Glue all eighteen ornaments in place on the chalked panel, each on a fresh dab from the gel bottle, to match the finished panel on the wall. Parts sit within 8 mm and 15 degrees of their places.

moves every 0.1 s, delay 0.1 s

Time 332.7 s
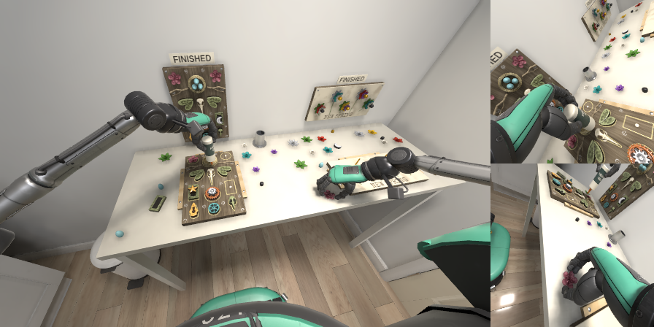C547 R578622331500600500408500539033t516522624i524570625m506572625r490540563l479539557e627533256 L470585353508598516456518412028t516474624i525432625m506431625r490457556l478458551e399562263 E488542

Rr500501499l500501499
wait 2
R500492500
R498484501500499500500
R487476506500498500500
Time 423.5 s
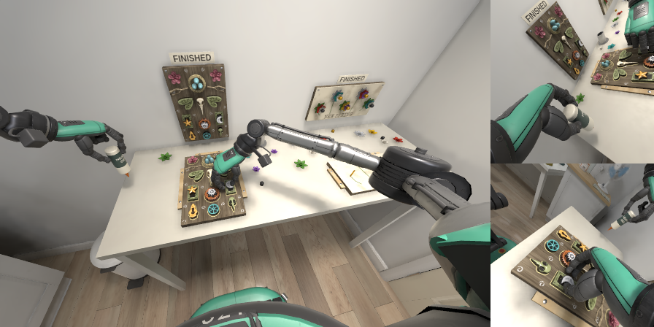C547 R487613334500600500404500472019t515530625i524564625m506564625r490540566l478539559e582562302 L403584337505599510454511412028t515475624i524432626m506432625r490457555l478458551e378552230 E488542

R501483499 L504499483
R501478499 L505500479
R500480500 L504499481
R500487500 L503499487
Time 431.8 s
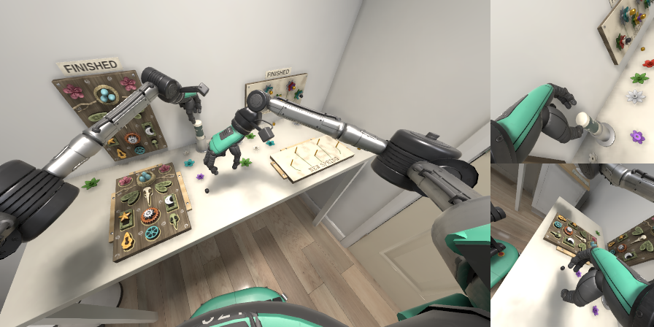C547 R486595336500600500404500472045t515517625i524576625m506576625r490540566l478539559e581555305 L452580391501598521495521402044t514483625i524424626m506424626r490460566l478461559e419555280 E488542

L501490500
L500496500
hold
hold
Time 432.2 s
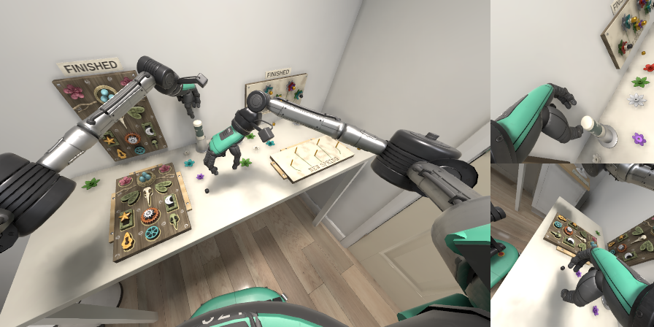C547 R486595336500600500404500472045t515517625i524576625m506576625r490540566l478539559e581555305 L452577391501598520495520402044t514483625i524424626m506424626r490460566l478461559e419552281 E488542

hold
hold
hold
hold
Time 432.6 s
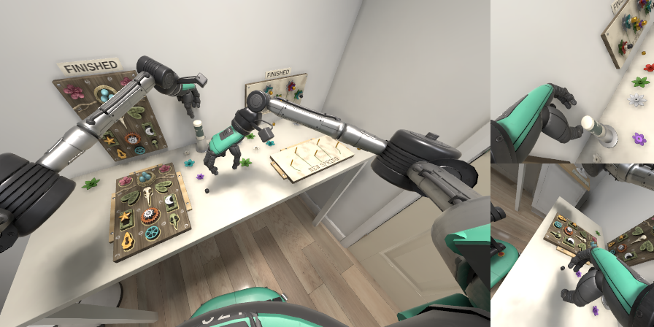C547 R486595336500600500404500472045t515517625i524576625m506576625r490540566l478539559e581555305 L452577391501598520495520402044t514483625i524424626m506424626r490460566l478461559e419552281 E488542

hold
hold
hold
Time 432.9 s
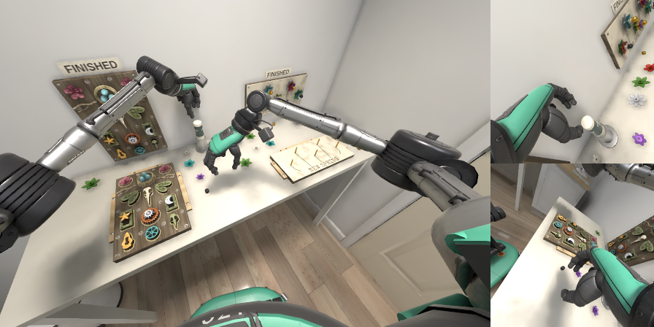C547 R486595336500600500404500472045t515517625i524576625m506576625r490540566l478539559e581555305 L452577391501598520495520402044t514483625i524424626m506424626r490460566l478461559e419552281 E488542

hold
hold
hold
hold
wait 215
done
